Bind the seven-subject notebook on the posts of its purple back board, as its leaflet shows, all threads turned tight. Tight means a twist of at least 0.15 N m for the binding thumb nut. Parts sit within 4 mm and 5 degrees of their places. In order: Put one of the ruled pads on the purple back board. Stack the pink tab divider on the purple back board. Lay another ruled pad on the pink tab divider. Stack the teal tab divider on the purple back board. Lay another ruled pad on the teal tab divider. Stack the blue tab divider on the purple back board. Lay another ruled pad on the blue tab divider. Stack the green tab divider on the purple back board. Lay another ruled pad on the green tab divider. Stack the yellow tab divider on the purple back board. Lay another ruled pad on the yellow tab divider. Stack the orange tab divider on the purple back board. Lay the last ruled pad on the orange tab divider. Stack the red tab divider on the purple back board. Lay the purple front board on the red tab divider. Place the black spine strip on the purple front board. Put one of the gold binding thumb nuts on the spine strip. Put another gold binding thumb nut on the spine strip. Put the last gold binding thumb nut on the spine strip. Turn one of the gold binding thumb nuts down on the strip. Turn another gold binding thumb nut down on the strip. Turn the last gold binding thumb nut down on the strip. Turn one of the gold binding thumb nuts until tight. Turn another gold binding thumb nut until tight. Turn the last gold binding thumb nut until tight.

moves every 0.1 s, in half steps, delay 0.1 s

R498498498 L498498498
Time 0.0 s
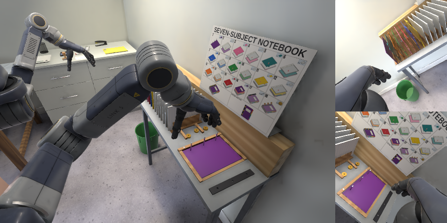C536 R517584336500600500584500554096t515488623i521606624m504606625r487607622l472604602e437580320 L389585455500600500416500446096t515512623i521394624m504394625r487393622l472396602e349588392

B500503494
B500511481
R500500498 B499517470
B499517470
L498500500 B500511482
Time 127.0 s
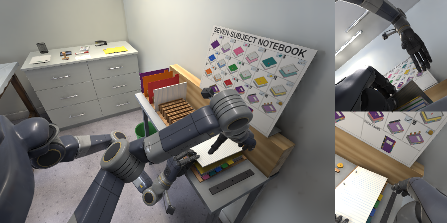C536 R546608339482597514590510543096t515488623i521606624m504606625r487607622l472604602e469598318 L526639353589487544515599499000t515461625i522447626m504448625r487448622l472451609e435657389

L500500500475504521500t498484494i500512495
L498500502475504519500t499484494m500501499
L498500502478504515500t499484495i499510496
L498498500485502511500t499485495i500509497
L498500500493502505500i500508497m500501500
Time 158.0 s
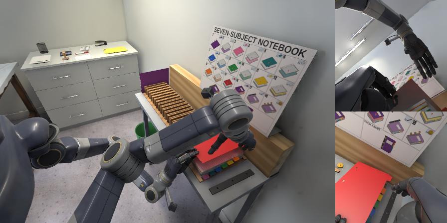C536 R546608340482597514590510543096t515488623i521606624m504606625r487607622l472604602e469598318 L526633353587475544522597510000t515457623i522447625m505449625r488450622l473451609e431662387

L510490474
L510490474
L507492477
L506494485
L502496492
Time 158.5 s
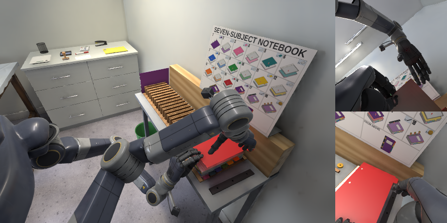C536 R546608339482597514590510543096t515488623i521606624m504606625r487607622l472604602e469598318 L529631347587475543521597514000t515457623i522447625m505449625r488450622l473451609e435661385

L499498496
hold
Lt501465480
L498498500
L497500505498500500500
L493502511497500497500
L488506518493500496500
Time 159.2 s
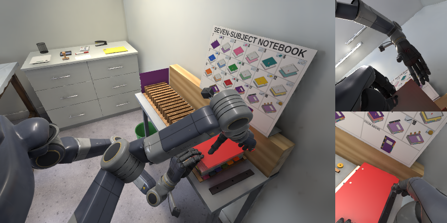C536 R546608339482597514590510543096t515488623i521606624m504606625r487607622l472604602e469598318 L528631347587475543522597513000t515458623i522447625m505449625r488450622l473451609e435661385

L484508523490500498500
L487506522490498498500
L491502514493498496500
L496500507
hold
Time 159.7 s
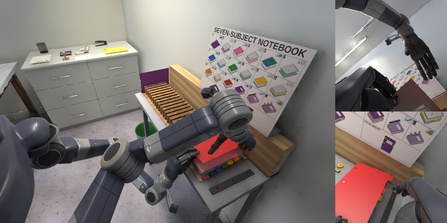C536 R546608340482597514590510543096t515488623i521606624m504606625r487607622l472604602e469598318 L526633352586476545524597506000t515458623i522447625m505449625r488450622l473452609e432663385

L498498498500500500500
Ll501501499e503494503
hold
hold
L498504500500500500500
